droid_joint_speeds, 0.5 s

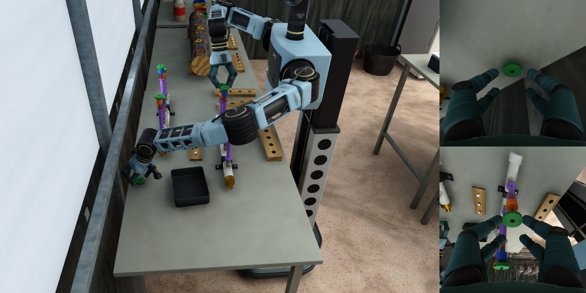R joints 101 49 -86 134 -69 76 70, 299 -54 238, -11 32 -94, -97 -25 3, 29, tips 19 -23 131, 19 22 131, -19 20 131, -19 -20 131. L joints 82 40 -106 62 -72 45 59, 638 241 32, 31 -31 -90, 71 70 0, 45, tips 19 31 131, 19 -31 131, -19 -31 131, -19 30 131. Torso joints 690. Base. Camera 442 1222 904, -8 -79 -61, -100 9 2

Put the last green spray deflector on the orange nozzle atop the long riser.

[-0.06, 0.01, -0.06, 0.02, -0.10, -0.05, 0.00, 0.77, 0.000, -0.002, 0.002, 0.000, 0.003, 0.000, 0.000, 0.000, 0.000, 0.000, 0.000, 0.000, -0.02, -0.02, 0.00, -0.03, 0.01, -0.01, -0.02, 0.83, 0.000, -0.023, -0.005, 0.000, 0.033, -0.009, 0.000, 0.032, -0.009, 0.000, -0.030, -0.007, 0.000, 0.000, 0.000, 0.000]
